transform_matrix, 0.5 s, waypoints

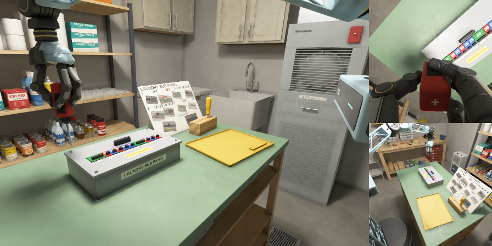R 926 252 282, -4 -4 -100, -82 -57 6, 35, tips 0 -26 174, 30 5 177, 0 32 177, -30 0 177. Camera 252 626 424, 47 -82 -31, -86 -50 1
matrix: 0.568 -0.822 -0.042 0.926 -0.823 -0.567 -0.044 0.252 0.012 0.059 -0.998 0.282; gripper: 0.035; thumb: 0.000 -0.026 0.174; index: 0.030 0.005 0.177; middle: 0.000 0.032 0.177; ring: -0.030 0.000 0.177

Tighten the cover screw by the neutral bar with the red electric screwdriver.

matrix: 0.568 -0.822 -0.034 0.942 -0.823 -0.567 -0.037 0.249 0.011 0.049 -0.999 0.284; gripper: 0.020; thumb: 0.000 0.000 0.164; index: 0.030 0.000 0.176; middle: 0.000 -0.002 0.163; ring: -0.030 -0.001 0.176
